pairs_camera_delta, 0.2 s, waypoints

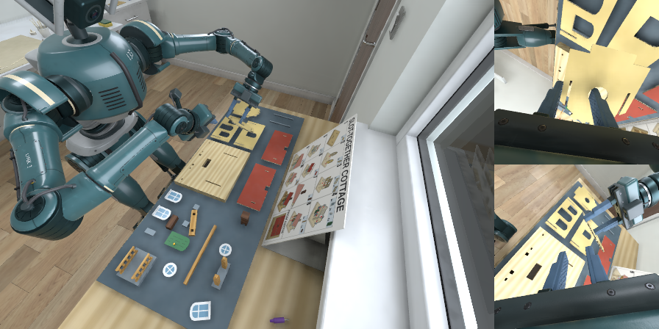R -124 -130 724, 28 -12 95, 75 -60 -29, 29. L -49 -181 858, -49 82 31, 87 48 11, 43. Base. Camera 679, 5 -65 -76

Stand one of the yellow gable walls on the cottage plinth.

R: position x=+0 y=+0 z=+0 | L: position x=-38 y=+5 z=-26 rotation rx=-5.2 ry=+4.7 rz=+14.7 grip=-9 | base forward=+0 left=+0 turn_left=+0.0
